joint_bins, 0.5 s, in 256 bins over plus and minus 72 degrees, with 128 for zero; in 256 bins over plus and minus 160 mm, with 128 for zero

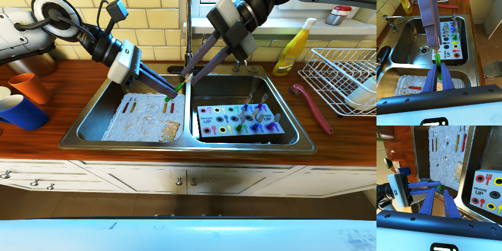R joints 116 33 -107 83 -30 65 -136, 479 -5 292, -13 69 -71, -13 -72 -68, 26. L joints 103 51 -92 107 -60 54 -29, 469 51 243, 12 -70 -71, -98 -18 0, 12. Torso joints 301. Base. Head 0 52. Camera 145 0 489, 62 0 -79, 0 -100 0

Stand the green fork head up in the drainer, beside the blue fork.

127 127 127 130 128 125 128 51 128 128 128 128 128 128 128 0 129 128 128 128 128 128
